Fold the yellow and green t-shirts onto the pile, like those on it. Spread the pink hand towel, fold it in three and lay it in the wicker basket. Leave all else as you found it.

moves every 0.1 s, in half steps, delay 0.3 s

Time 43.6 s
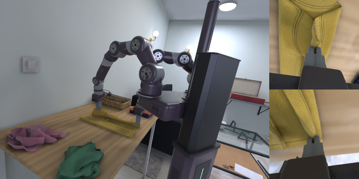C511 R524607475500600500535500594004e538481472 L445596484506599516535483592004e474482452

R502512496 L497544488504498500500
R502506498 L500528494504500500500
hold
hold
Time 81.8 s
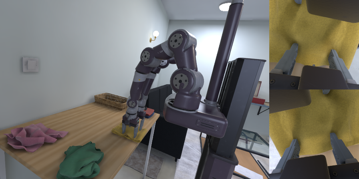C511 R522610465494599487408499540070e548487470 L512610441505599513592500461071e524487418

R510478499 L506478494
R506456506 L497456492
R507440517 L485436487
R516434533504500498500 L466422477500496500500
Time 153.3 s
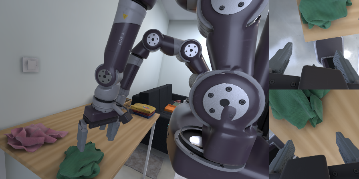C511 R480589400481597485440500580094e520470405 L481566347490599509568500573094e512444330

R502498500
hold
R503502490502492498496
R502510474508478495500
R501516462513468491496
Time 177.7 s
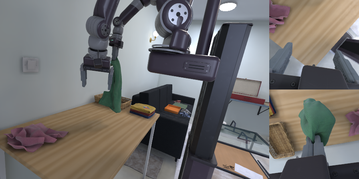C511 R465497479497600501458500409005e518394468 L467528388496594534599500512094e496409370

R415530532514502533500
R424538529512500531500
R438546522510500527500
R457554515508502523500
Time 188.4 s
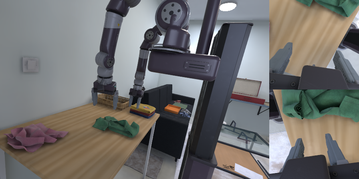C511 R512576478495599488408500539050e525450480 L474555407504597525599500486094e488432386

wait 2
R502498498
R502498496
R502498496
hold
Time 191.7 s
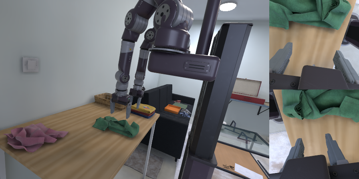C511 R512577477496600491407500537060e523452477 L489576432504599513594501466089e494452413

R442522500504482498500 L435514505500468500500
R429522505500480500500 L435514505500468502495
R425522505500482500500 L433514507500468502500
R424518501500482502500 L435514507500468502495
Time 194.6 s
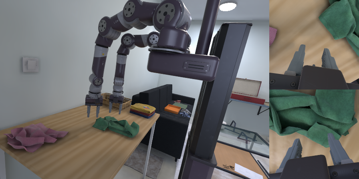C511 R480590476500600500400500505060e489464473 L451585436496599513596500529040e468461418

hold
hold
R502498498
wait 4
R504498500502500500500
hold
hold
hold
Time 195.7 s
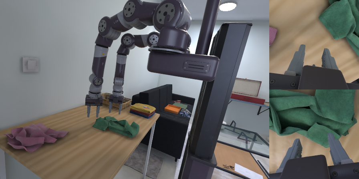C511 R479590476500600500400500505060e489464473 L451585436496599513596500529040e468461418

R497520492500500500493
R489542483
R489552481
R489550485
R493544489
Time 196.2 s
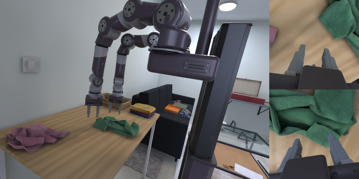C511 R479593475499600501400499505053e489468471 L451585436496599513596500529040e468461418

R498540496
R500530500e526540496
R502514500e526524496
R502502500500500496497e526512496
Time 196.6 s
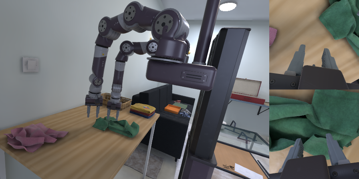C511 R477604472498600501400498505053e488478469 L451585436496599513596500529040e469461418

R502502498500500496496e524512496
Re522508496
R502498500500500496503e522508496
Re522506498
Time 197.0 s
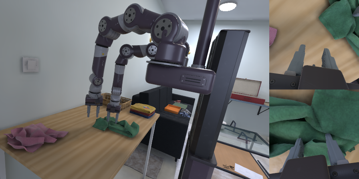C511 R477607472498600501400498505049e489481469 L451585436496599513596500529040e468461418

Re522506498
Re522506496
R502498498e522508496
Re522508496
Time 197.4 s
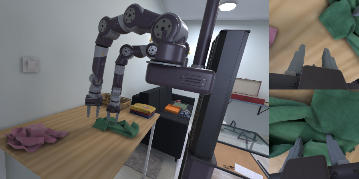C511 R476607472497600501400497505052e489481469 L451585436496599513596500529040e468461418

Re522508496
R504498498500500500500
R504498498500500500493
hold
R504498500500500500493
hold
R504498498500500500493
R504498498
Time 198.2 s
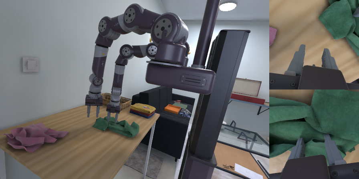C511 R477607472497600501400497505038e489481469 L451585436496599513596500529040e468461418

R504498498500500500493
hold
R504498500500500500493
hold
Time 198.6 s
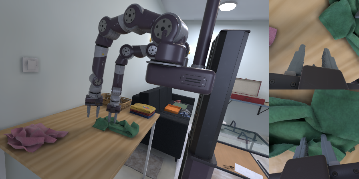C511 R477607472497600501400497505031e489481469 L451585436496599513596500529040e468461418

R504498498500500500493
hold
R504498498500500500497
hold
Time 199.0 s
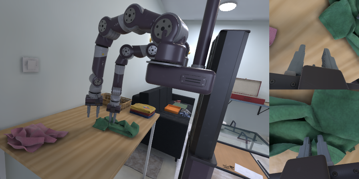C511 R477607472497600501400497505010e489481469 L451585436496599513596500529040e468461418

R504498500500500500497
hold
hold
hold
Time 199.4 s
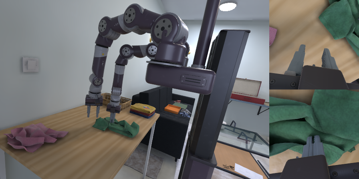C511 R477607472498600500400497505002e489481469 L451585436496599513596500529040e468461418

hold
R504498498500500500504
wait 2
R504494500
R504492502
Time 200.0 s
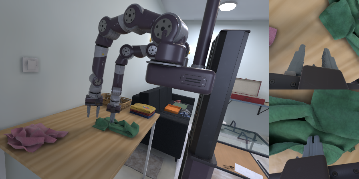C511 R477607472497600500400497505003e489481469 L451585436496599513596500529040e468461418

R504488504502502500500
R506486504
R506484504500504500500
R508484505
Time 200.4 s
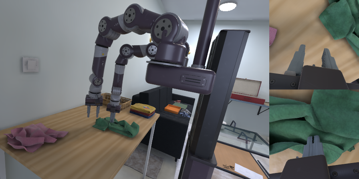C511 R476607473497600500400497505003e489480470 L451585436496599513596500529040e468461418

R508482507500504500500
R510480507500504498500
R512480507500504498500
R510480507500504498500
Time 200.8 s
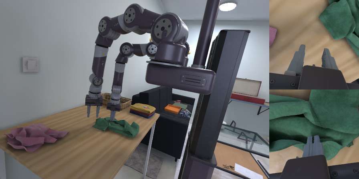C511 R477603474498600501400498508003e488476471 L451585436496599513596500529040e468461418

R510480505
R510482505500504498500
R510484503
R510486503
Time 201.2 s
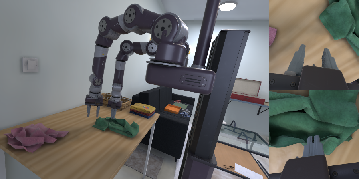C511 R478600476499600501401499511003e488472472 L451585436496599513596500529040e468461418

R508486503500502500500
R508488501
R508492499498502500500
hold
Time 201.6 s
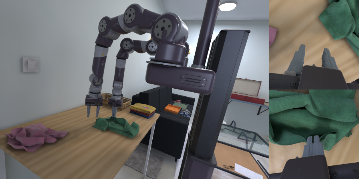C511 R478597477499600501401499512003e488470473 L451585436496599513596500529040e468461418

hold
R504498500
hold
hold
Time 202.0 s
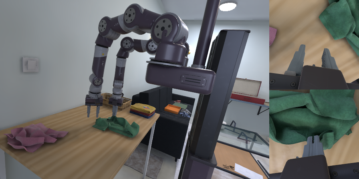C511 R479595477500600500401500514003e488469474 L451585436496599513596500529040e468461418

R506498498
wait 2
R506498498502502500500 L504498500500498500500
R510492507504504500500 L504502506500492500500
R511488515508506499500 L503506514498486500500
R513484519510506499500 L503506518498482500500
R515486521510508497500 L503506520498480500500
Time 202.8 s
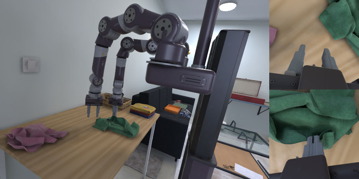C511 R479595477500600501401500515003e488468474 L451585436496599513595500530040e469461418

R516488525510510497500 L503506520498480498500
R518490529510512497500 L505506520496480498500
R516490531510512499500 L503506520496480498500
R514494533508512499500 L501510520494478498500
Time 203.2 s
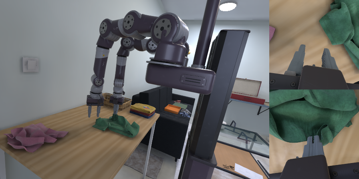C511 R481593482501600507402500520003e489466475 L451587440494599511591500542040e469462423

R514494535506512498500 L498506522494478498500
R514498535504512498500 L499504520494478500500
R512500533504512498500 L503506520496480500500
R512500531504510500500 L503506518498480498500
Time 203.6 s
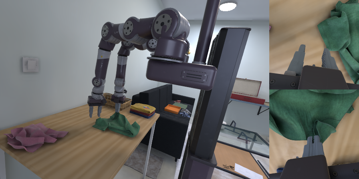C511 R483591489504599513404500528002e490465479 L451589445495599509584499555040e471465426

R509498519502506500500 L503502512
hold
R502498498
hold
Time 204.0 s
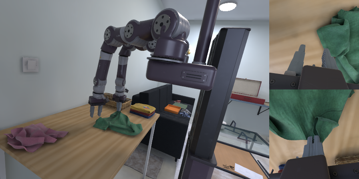C511 R485592496505599515406500535002e491465483 L451590449495600505575500566040e473468428

hold
hold
hold
L500500498
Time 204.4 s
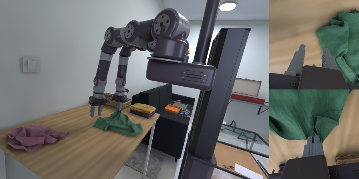C511 R485591496506599515407500536002e491465483 L451590449495600505575500567040e473468428

R502498498 L498500498
hold
hold
hold
hold
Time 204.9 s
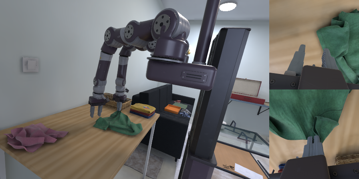C511 R485592496506599515407500536002e491465483 L451591449495600505575500567040e473468428

L502496500
hold
Re500500500 Le498500500
Re500500500 Le498502500
R504496498e502500498 Le498500500
Re502500498 Le498498500
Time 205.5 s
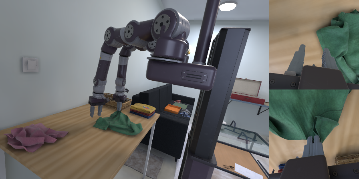C511 R485592496506599515407500536002e491466483 L451590449495600506575500566040e473468428

Re502500500 Le500502498
Re502500500 L502496498e502500498
Re504500498 Le500502498
Re504502498 Le502502496
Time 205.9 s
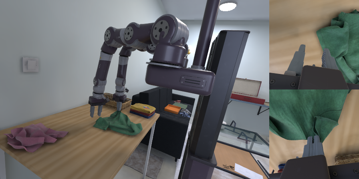C511 R485591496505599515407500536002e491465483 L451591449495600506575500567040e473468428

Re506502498 Le502504496
Re506502496 Le502504496
Re506502496 Le502506496
Re506502496 Le504506496
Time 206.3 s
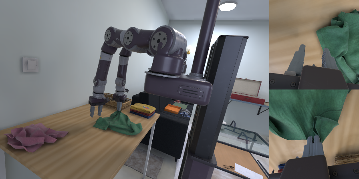C511 R485591496505599515407500536002e492465483 L451590449495600506575500567040e474468427

Re508504497 Le504506494
R502500498e510504497 Le505506492
Re510504497 L502500496e507508492
Re510506497 Le507508492
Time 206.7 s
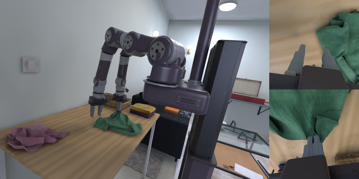C511 R485591496506599515407500536002e494466482 L451590449495600506575500567040e475469426

Re512506497 Le507508492
Re510506497 Le506508494
Re506506498 Le504508496
R504500498e504504498 Le502506498
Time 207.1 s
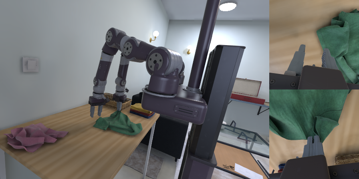C511 R485591496505599515407500536002e496466481 L451590449495600506575500567040e476470425

hold
hold
hold
hold
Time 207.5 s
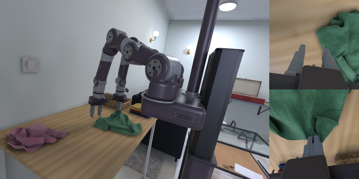C511 R485591496506599515407500536002e497467481 L451590449495600505575500567040e477470424

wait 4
R502500498500502502500 L504506502500514500496
R502500500498502502500 L506514506498530500500
R502500500496502502500 L505516508496538500500
R502500500496502502500 L503514508498538500500
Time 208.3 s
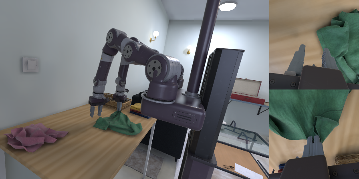C511 R485591496506599515407500536002e497467481 L451590449495600505575500566040e477471424

R502500500496502502500 L506516506498538500500
R502500500498502502500 L506516506498536500500
R502500498498502502500 L506514506498536500500
R504500498496502502500 L505514508498538500500
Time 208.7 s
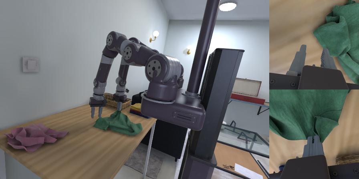C511 R485592496505599512407500537002e498467483 L451594451497600505590501544036e477475426

R504500498496502502500 L505514508498538500500
R504500500496502502500 L505516508498538500500
R502500500498502502500 L506516506498536500500
R502500500498502502500 L506514506498536500500
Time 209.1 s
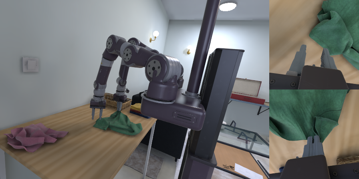C511 R485592496504599509408500538002e498467484 L452597453498600503598501518036e477479428

R502500498496502502500 L506514506498538500500
R502500498496502502500 L506516506498538500500
R502500500498502502500 L504514506498536500500
R502498500498502502500 L506518506498534500500
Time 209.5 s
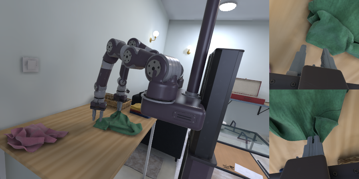C511 R485592497503600507408500540002e499467486 L453601455500600502600500491036e477483429

R504498498496502502500 L504526504500522502500
R502500498496502502500 L502538500
R502500500496502502500 L500536498500502500500
R502500500498502502500 L500528498500500500500
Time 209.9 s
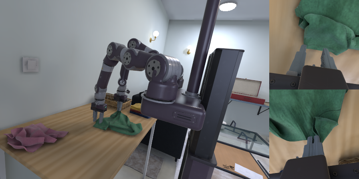C511 R485592497502600504409500541002e499467487 L454605457500600500594500466036e478488431

R502498500498502502500 L500520498
R502498498498502502500 L502516498
R500498498498502502500
L502508498
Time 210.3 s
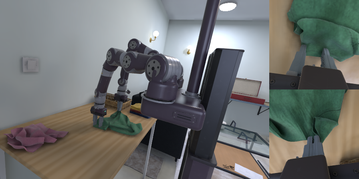C511 R485593497501600502409500542002e500467489 L454612457500600500593500464036e477494431

R500500500
hold
hold
hold
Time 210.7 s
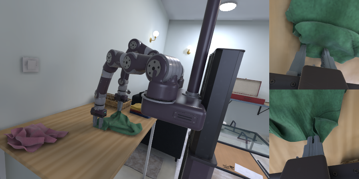C511 R485593497500600500410499543002e500467489 L454613457500600500593500464036e477494431

hold
R498498500
hold
hold
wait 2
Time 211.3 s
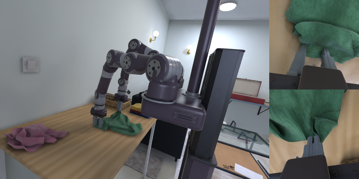C511 R485593497500600500410499543002e500467489 L454613457500600500593500464036e477495431

hold
L502506498500500500493
hold
L502506498502500500493
hold
L502506496500500500493
hold
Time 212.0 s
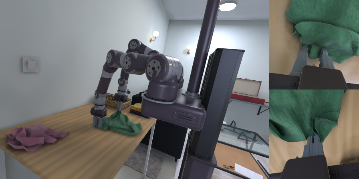C511 R485593497500600500410499543002e500467489 L454613457500600500593500464024e477494431

L502506496500500500493
hold
L502506496500498500496
hold
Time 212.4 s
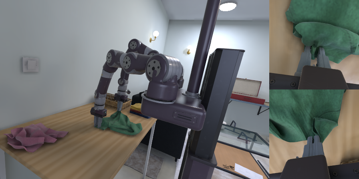C511 R485593497500600500410499543002e500467489 L454613457500600500593500464011e477494431

L502508496500500500497
hold
hold
hold
